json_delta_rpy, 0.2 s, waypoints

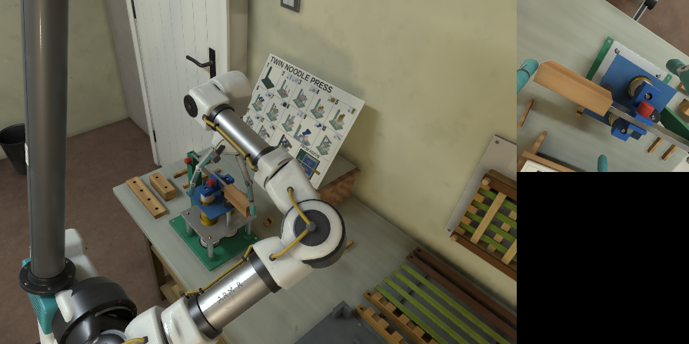R 520 64 246, 0 2 -100, 0 100 2, 175, tips 0 -100 198, 86 49 199, -86 49 199. Base. Camera 91 -538 929, 51 58 -64, 77 -63 4

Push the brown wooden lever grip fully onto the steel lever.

{"arm": {"position": {"x": -0.3, "y": 0.2, "z": 14.0}, "thumb": {"thumb_x": 0.0, "thumb_y": 0.6, "thumb_z": 0.2}, "index": {"index_x": 0.8, "index_y": -0.3, "index_z": 0.1}, "middle": {"middle_x": 0.0, "middle_y": 0.9, "middle_z": -0.4}}, "base": {"forward": 0.0, "left": 0.3, "turn_left": 0.0}}
